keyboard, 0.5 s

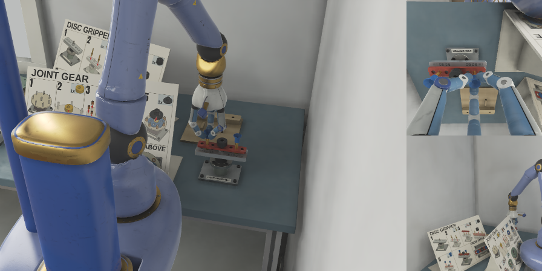R 29 727 1078, -1 100 0, -75 -1 67, 8, tips 0 -11 146, 11 6 146, -10 6 146. Base. Camera 860, 1 56 83, 100 -2 0

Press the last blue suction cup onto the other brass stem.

> r1 s1 z11 thumb 0 -21 8 index 25 14 13 middle -26 14 13
